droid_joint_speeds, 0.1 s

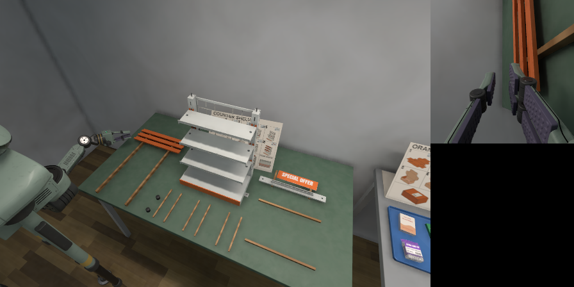R joints -97 53 82 104 71 45 135, 773 186 841, 80 -56 -21, -26 0 -97, 19. Torso joints 618. Base. Camera 58 -803 1796, 64 31 -70, 42 -91 -2

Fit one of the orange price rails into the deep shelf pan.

[0.02, -0.29, 0.12, -0.26, 0.02, 0.02, 0.41, 0.84, 0.001, 0.000, 0.000, 0.00]
